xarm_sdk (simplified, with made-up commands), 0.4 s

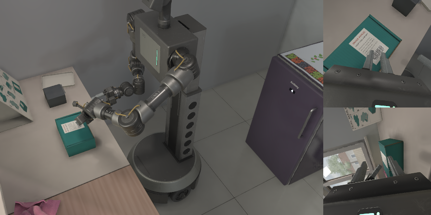R 425 -134 127, 99 -4 -14, -14 1 -99, 60. L 557 -42 120, 25 -55 -79, -91 -42 0, 20. Base. Camera 854 1274 1457, -39 -61 -69, -86 51 3
right.set_servo_cartesian([425.5, -133.7, 127.2, -98.3, 0.3, -92.6])
right.set_gripper_position(463)
left.set_servo_cartesian([557.1, -41.8, 119.8, -179.8, -37.4, -65.6])
left.set_gripper_position(158)
base.move(0.0, 0.0, 0.0)

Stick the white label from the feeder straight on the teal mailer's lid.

right.set_servo_cartesian([424.8, -132.5, 127.6, -98.2, 0.3, -92.6])
left.set_servo_cartesian([552.3, 42.9, 148.3, -179.5, -41.0, -57.0])
left.set_gripper_position(327)
base.move(-0.1, 0.0, 0.0)
